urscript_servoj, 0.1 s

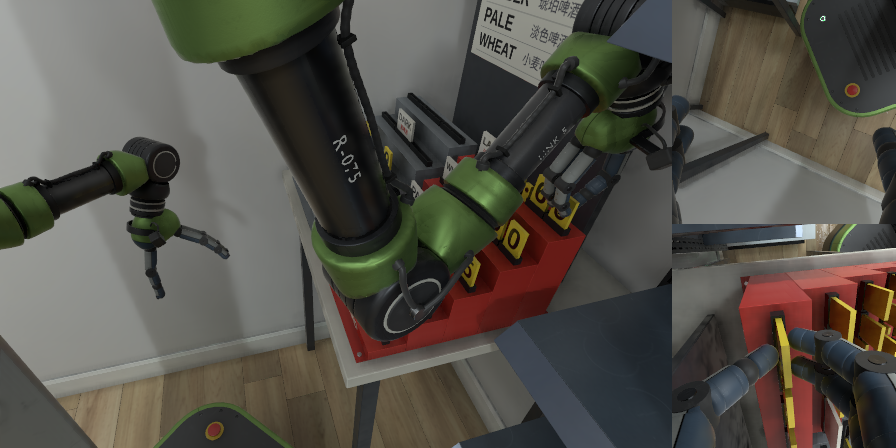R joints 26 14 120 -5 -101 -167, 482 -416 238, -5 12 -99, -76 65 12, 7, tips 0 -13 145, 12 11 146, -12 11 147. L joints 3 -29 114 2 -110 -40, 241 164 -27, 14 -44 -89, -83 43 -34, 126, tips 0 75 145, 12 -74 147, -12 -74 147. Torso joints 669. Base. Camera -69 -391 549, 65 43 -62, 55 -83 1
servoj([0.4579, 0.2441, 2.0994, -0.0918, -1.7625, -2.9118]) # right
rq_move(242) # right
set_thumb([0.000, -0.013, 0.145]) # right
set_index([0.012, 0.011, 0.146]) # right
set_middle([-0.012, 0.011, 0.147]) # right
servoj([0.0589, -0.5085, 1.9851, 0.0361, -1.9214, -0.7022]) # left
rq_move(0) # left
set_thumb([0.000, 0.075, 0.145]) # left
set_index([0.012, -0.074, 0.147]) # left
set_middle([-0.012, -0.074, 0.147]) # left
set_torso([0.669])
set_base([0.000, 0.000, 0.0000])

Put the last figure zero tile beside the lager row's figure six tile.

servoj([0.4576, 0.2446, 2.0984, -0.0920, -1.7623, -2.9116]) # right
rq_move(235) # right
set_index([0.012, 0.013, 0.146]) # right
set_middle([-0.012, 0.014, 0.147]) # right
servoj([0.0582, -0.5077, 1.9845, 0.0358, -1.9222, -0.7014]) # left
set_base([0.000, 0.000, -0.0001])
